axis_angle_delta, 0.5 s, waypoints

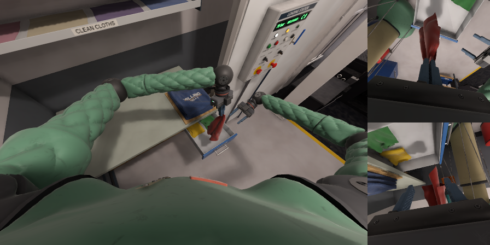R 622 -376 921, -45 72 -54, -85 -53 0, 70. L 524 -210 1124, -25 -19 -95, 60 -80 0, 3. Base. Head 0 58. Camera 134 -7 1665, 52 0 -85, 0 -100 0

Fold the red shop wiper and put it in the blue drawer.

right position: 0.0 0.0 -0.1
left position: 0.0 0.1 0.0; gripper: 0.3
base: 0.0 0.0 0.0
head: -0.1 -0.1
